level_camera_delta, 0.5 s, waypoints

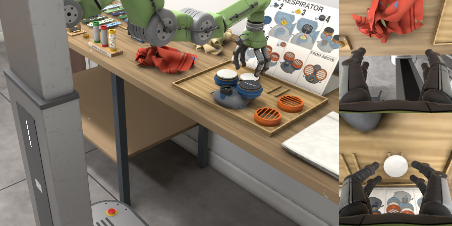R 299 662 1446, 0 100 -1, -67 0 75, 70, tips 18 -43 147, 18 43 147, -18 43 146, -18 -43 146. L -89 569 1525, 0 100 0, 61 0 -79, 126, tips 18 74 147, 18 -74 147, -18 -74 147, -18 74 147. Base. Camera 716, 0 51 86, 100 0 0

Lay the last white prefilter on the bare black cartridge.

R502523502500500500501t500500500i500500500m500500500r500500500 L500500500500500500500 B500500500
